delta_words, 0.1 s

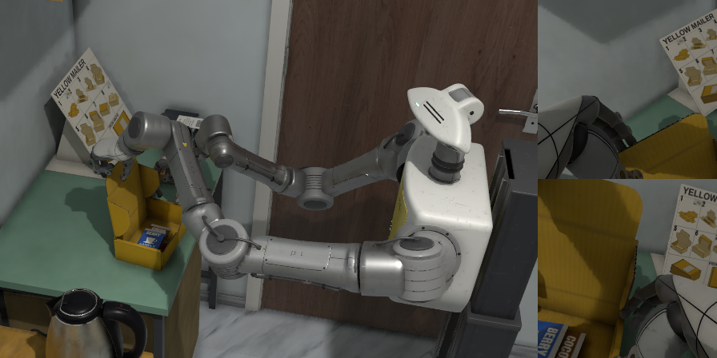R -175 1267 1652, -11 94 -33, -89 6 46, 45, tips 14 20 134, 27 85 135, 7 77 134, -11 44 69. L -291 1121 1541, 1 98 22, 96 5 -28, 30, tips 15 -28 134, 25 -74 136, 7 -73 136, -11 -43 72. Base. Camera 1347, 5 58 81, 100 -8 0

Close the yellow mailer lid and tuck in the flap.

R down 17 near 1 tipright 1 close 16t501510499i499493500m500500500r500500497 L left 2 down 2 tipaway 0 close 1t500500500i500500500m500500500r500500500 B500500500
